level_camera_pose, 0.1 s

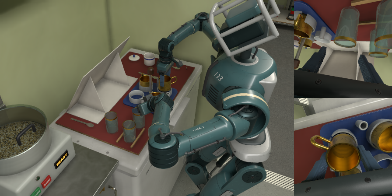R 89 903 1256, 0 100 -1, -45 -1 -90, 64. L -29 860 991, -43 65 63, -83 0 -56, 72. Base. Camera 1007, 0 63 78, 100 1 0
R522726564500600499455499410064 L493715498457565563417500444072 B500500500

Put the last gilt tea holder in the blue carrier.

R522728564500600499455499410059 L493716498
